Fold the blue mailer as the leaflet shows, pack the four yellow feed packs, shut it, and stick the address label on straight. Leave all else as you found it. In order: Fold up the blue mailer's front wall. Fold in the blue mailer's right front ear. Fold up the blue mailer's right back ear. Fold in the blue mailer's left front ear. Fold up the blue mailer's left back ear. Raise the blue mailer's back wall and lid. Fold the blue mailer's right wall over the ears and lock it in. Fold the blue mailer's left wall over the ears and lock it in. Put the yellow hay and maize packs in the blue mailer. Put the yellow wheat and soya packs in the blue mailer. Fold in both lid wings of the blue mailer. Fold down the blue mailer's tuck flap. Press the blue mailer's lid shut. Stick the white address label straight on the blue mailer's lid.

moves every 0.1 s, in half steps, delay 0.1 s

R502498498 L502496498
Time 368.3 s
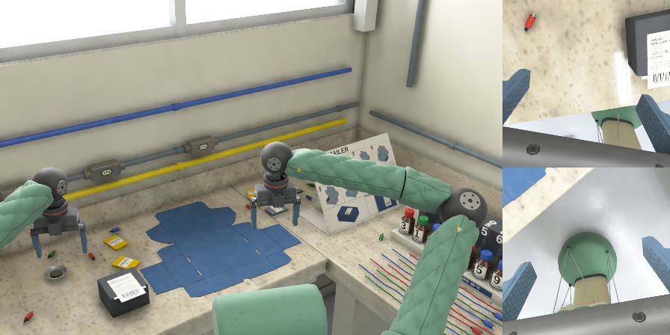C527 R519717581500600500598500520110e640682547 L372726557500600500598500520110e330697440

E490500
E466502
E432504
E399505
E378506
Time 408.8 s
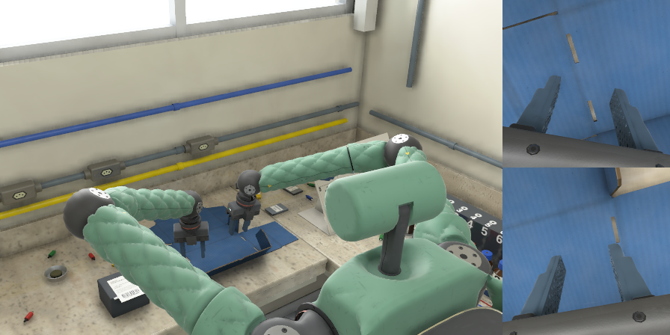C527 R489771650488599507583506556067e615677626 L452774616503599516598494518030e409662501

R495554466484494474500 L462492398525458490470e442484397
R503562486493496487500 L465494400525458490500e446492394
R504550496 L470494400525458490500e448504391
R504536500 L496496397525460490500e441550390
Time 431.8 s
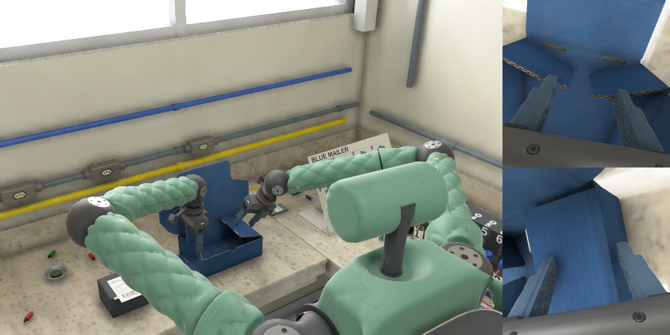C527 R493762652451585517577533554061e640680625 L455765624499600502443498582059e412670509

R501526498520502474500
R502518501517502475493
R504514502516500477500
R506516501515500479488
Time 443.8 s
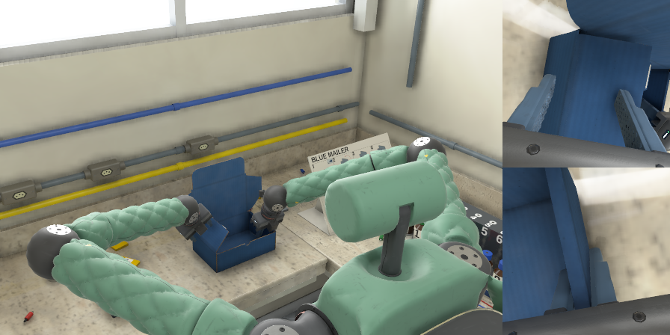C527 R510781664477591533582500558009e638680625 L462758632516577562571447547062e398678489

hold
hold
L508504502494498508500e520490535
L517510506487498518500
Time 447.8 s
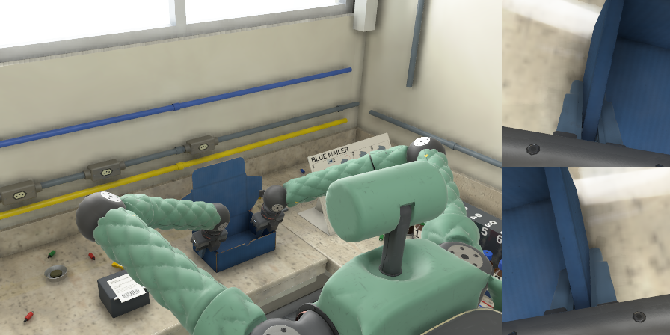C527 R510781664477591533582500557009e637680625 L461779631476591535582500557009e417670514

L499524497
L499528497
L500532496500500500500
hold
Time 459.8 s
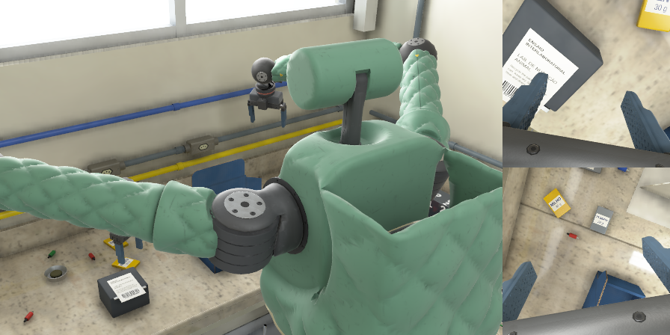C527 R514689714509597523593500463110e629612660 L409750591500600500543500590077e367630489

B528497502
B527497502
B526497501
B525496501
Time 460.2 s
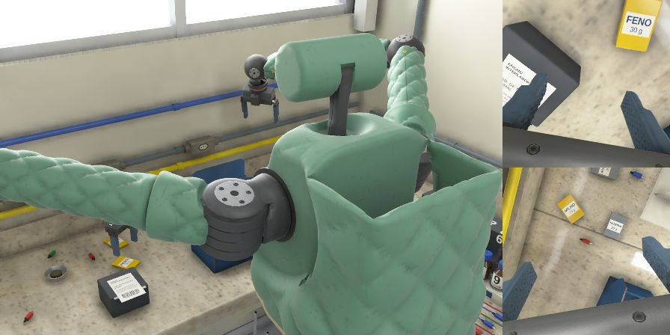C527 R509689723509597523593500464110e624612668 L404750599500600500543500590077e363630496

B522497502
B520497502
B518497501
B516498501
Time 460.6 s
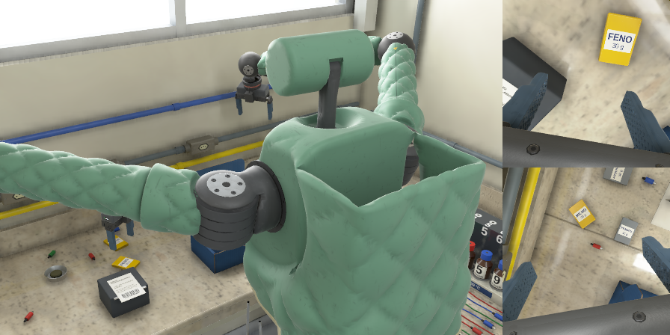C527 R504689731509597523593500464110e619612677 L399750607500600500543500591077e359630504

B514499501
B512499501
B509498501
B506499500
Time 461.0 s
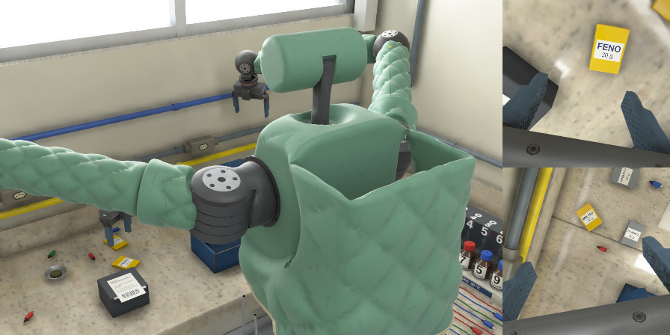C527 R500689736509597523593500464110e615612683 L396750612500600500542500591077e356630509

hold
hold
hold
hold
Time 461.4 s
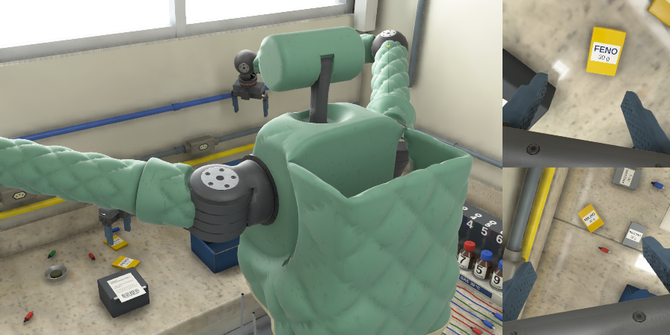C527 R500689736508597523593500464110e615612684 L396750612500600500542500591077e355630510

hold
hold
hold
hold
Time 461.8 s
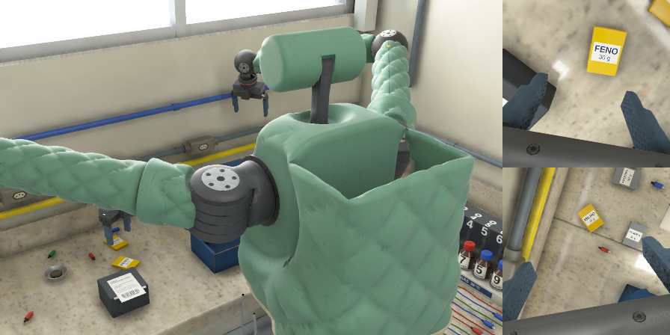C527 R500689736509597523593500464110e615612684 L396750612500600500542500591077e355630510

hold
hold
R504534497497494501467 L509518505500498500500e499544518
R505574498493488501500 L513544514500496500500e500564530
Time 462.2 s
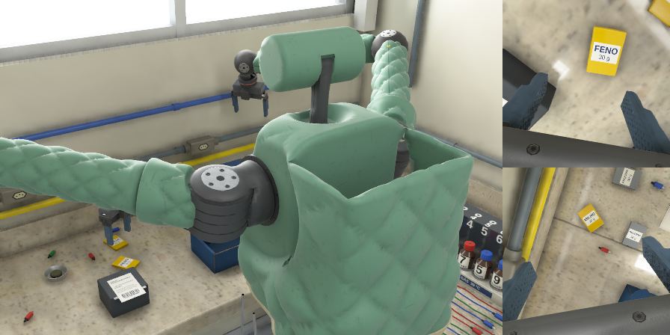C527 R500691736508597522594500466110e615613684 L396751613500600500542500591077e355632510

R505604503490486501500 L516564520500494500500
R504610505490484501500 L518564526500494500500
R508618502490484501500 L519558519500494500500
R507612499491484504500 L513540514
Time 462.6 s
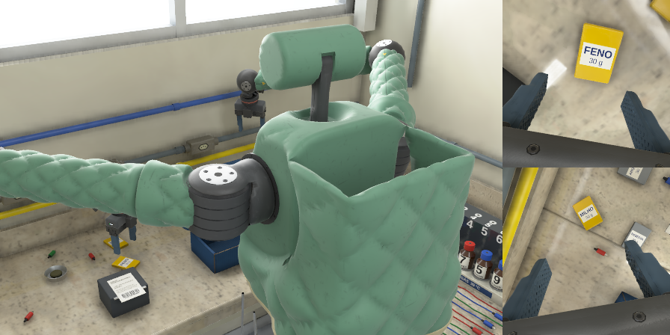C527 R501712737506598516597498475077e614620686 L399763617500600499539500592077e356641516

R508612498491484504500 L509520505502498501500
R508610498490482501500e465560510
R506612497490482501500e458562511 Le503500520
R504610500490484501500e458570511
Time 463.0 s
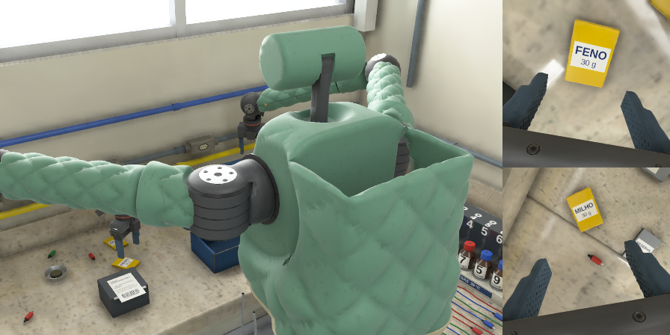C527 R502736738503599510599499487077e612632688 L401767619500600500537500593077e356645520

R504612500489484503500e459572509 Le505500521
R506612501489484503500e455572507
R506596501492486502500e459566505
R503568499495490502500
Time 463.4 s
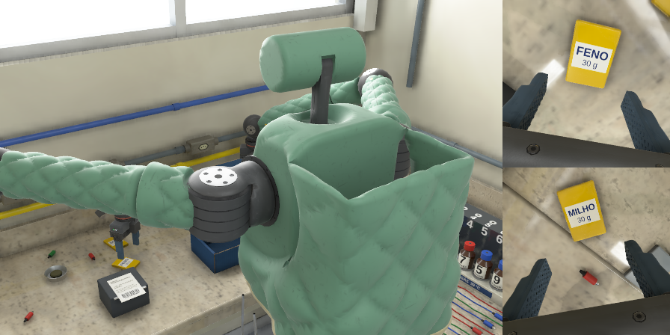C527 R503760738500600502600500498077e608645689 L401767619500600500537500593077e357644520

R504538497497494501500
R503512495
hold
hold
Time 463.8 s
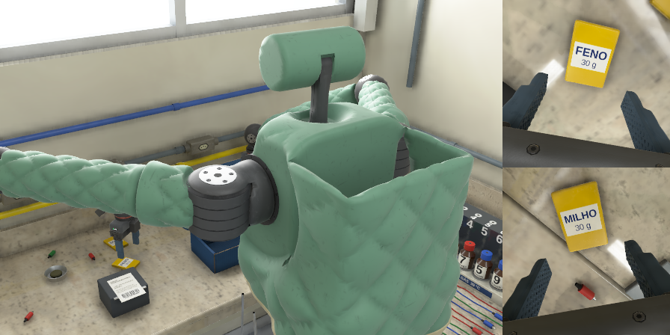C527 R504767738500600500600500502077e605650689 L401767619500600500537500593077e357643520

hold
hold
R498498499 L498500499
R498498499
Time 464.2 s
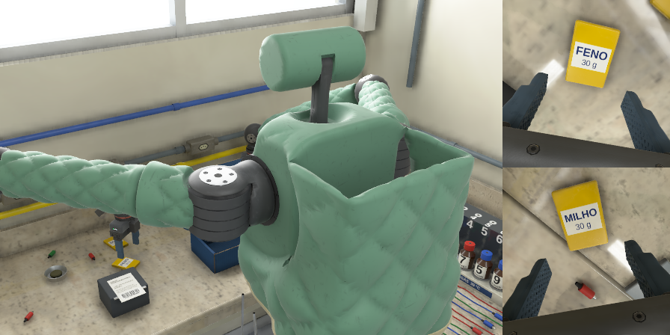C527 R504767738500600500600500502077e605650689 L400767619500600500537500593077e357643520

hold
hold
hold
R501516510 L492518502
R501536523 L483540507
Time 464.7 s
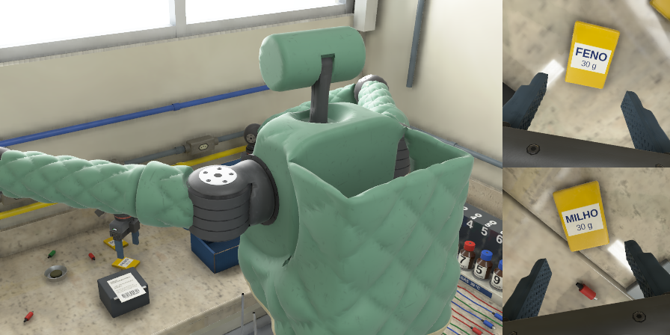C527 R503767739500600500600500502077e604651689 L400767619500600500537500593077e357644521

R500554530500498500500 L480556507
R498554524 L483556507
R502550513 L492550502e511536531
R501534503 L498536499e510526528
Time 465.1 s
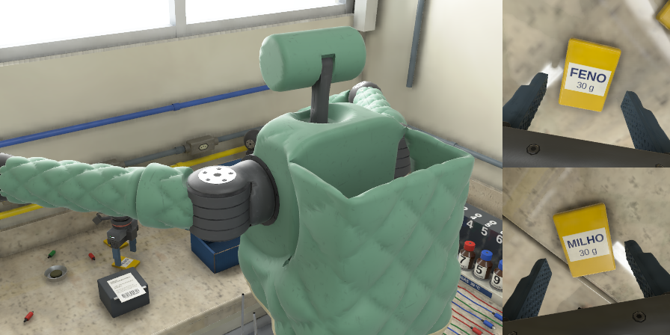C527 R503777744500600499600500503077e600657689 L397778621500600500537500593077e358650523

R504516497 L502514496
hold
hold
R501496498501500498475 L499498497500500500475
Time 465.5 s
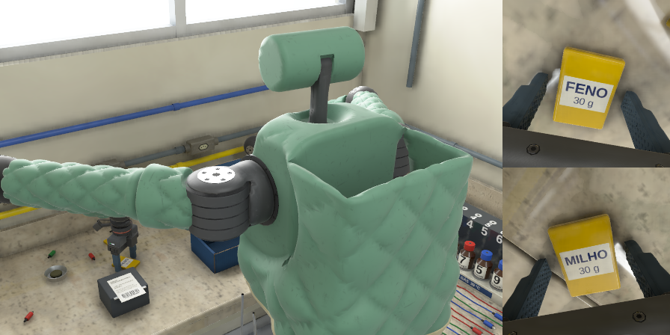C527 R504783745500600500600500503077e599660689 L397782621500600500537500593077e358652525

hold
R498498499500500500500
R499496497
L502498496500500500496
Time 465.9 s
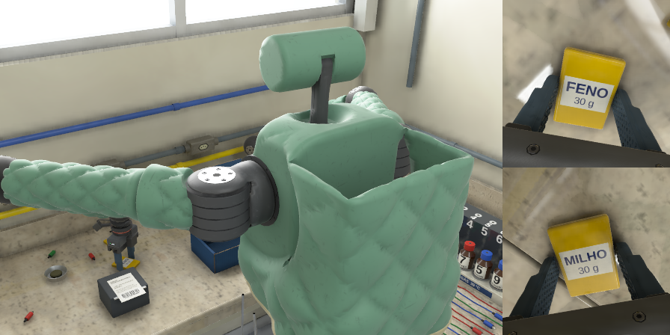C527 R503783745500600500600500503054e598661689 L396783621500600500537500593054e358652525

R502496496502500501496 L502498496
hold
hold
R501492498 L501494498
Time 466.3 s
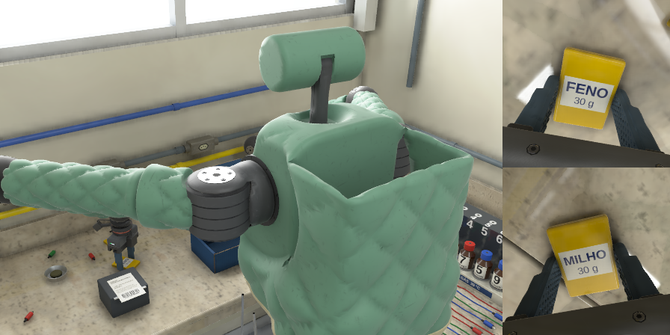C527 R503783745500600500600500503054e599660689 L396783621500600500537500593054e358652525

R501474498 L501476498
R501458498 L499460497
R500464496 L499466497
R501484494 L500484496
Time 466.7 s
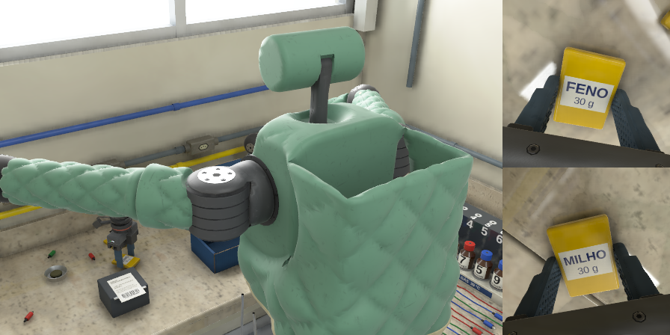C527 R503779745500600501600500503054e600658689 L396779621500600500537500593054e358650524

hold
hold
R501466494e482492504
R508438486500498500500e501472503
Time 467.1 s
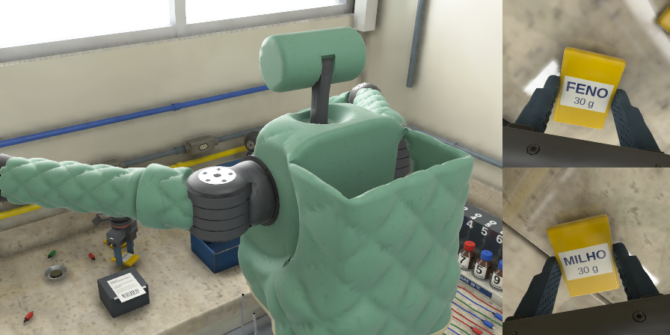C527 R504777745500600500600500503054e601658689 L396777621500600500537500593054e358650523

R523434458500494500500
R540454426500490500500
R549468406500486500500
R553472403498486499500
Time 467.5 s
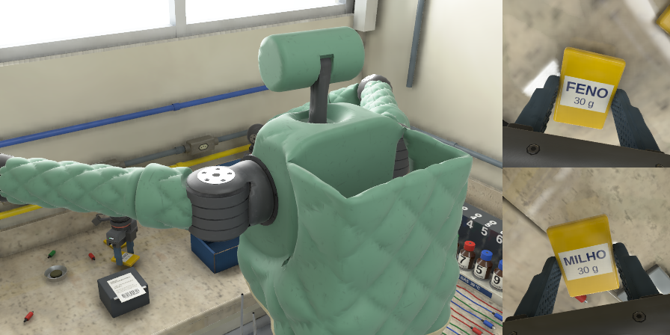C527 R509766734499600501600501508054e615648688 L396777621500600500537500593054e357649523

R555476400498486499500e554484488 L500498500
R552476401498486499500e553484486 Le506504519
R553476399498486499500e553490486
R552474401498486499500e553490481
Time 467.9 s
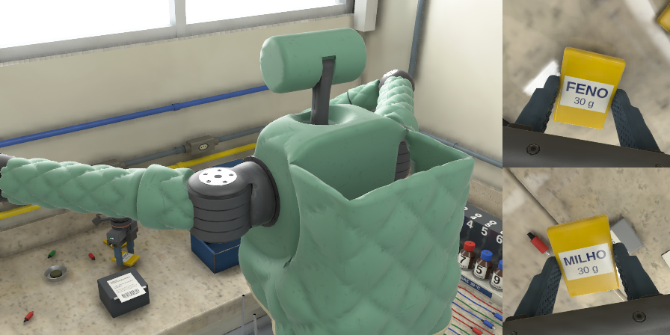C527 R520761714499600501598500518054e630644684 L396777621500600500537500593054e358649524

R554474397498486499500e556494481
R551472398500486500500e550494479
R548472399500484500500e547494480
R539474396498484499500e536498483
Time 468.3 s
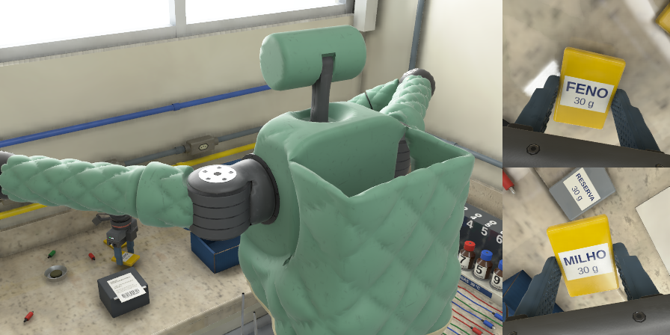C527 R531756694499600501596501528054e645642678 L397777621500600500537500593054e358649524

R512468395498484499500e507498495
R481470396499482497500e473496512
R446468411499482497500e434492530
R419470426500484500500e405488540
